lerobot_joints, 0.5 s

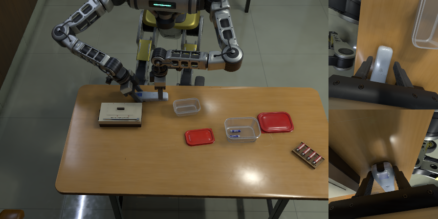R joints 60 46 -81 113 82 -63 -37, 360 -69 537, -7 47 -88, -99 -15 0, 48. L joints 75 22 -91 111 75 -89 8, 345 26 564, -1 0 -100, 99 16 -1, 53. Torso joints 104. Base. Camera 1411 231 1755, -63 -11 -77, -16 99 -1
{"right_j1.pos": 60.1, "right_j2.pos": 45.6, "right_j3.pos": -81.5, "right_j4.pos": 112.8, "right_j5.pos": 82.2, "right_j6.pos": -62.6, "right_j7.pos": -36.8, "right_grip.pos": 44, "left_j1.pos": 74.8, "left_j2.pos": 21.6, "left_j3.pos": -91.0, "left_j4.pos": 110.7, "left_j5.pos": 74.8, "left_j6.pos": -89.1, "left_j7.pos": 8.4, "left_grip.pos": 48, "t1.pos": 104.4, "forward.pos": 0.0, "left.pos": 0.0, "turn_left.pos": 0.0}

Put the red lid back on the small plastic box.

{"right_j1.pos": 61.2, "right_j2.pos": 45.9, "right_j3.pos": -80.9, "right_j4.pos": 114.1, "right_j5.pos": 82.5, "right_j6.pos": -64.0, "right_j7.pos": -35.0, "right_grip.pos": 60, "left_j1.pos": 78.4, "left_j2.pos": 30.9, "left_j3.pos": -86.9, "left_j4.pos": 105.6, "left_j5.pos": 79.9, "left_j6.pos": -90.2, "left_j7.pos": -4.2, "left_grip.pos": 85, "t1.pos": 104.5, "forward.pos": -0.2, "left.pos": 0.0, "turn_left.pos": 0.0}
